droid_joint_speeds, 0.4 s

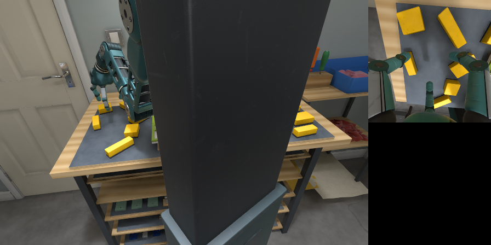R joints 3 30 96 23 -86 147, 595 15 996, 11 -1 -99, -81 -58 -9, 93, tips 0 -55 153, 47 27 153, -48 28 153. Torso joints 738. Base. Camera -284 192 1404, 70 -45 -55, -57 -82 -5

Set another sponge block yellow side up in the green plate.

[-0.13, 0.50, -0.99, -0.38, 0.66, 0.41, 0.36, 0.000, 0.000, 0.000, 0.000, 0.000, 0.000, 0.000, 0.000, 0.000, -0.001, 0.000, 0.000, 0.000]
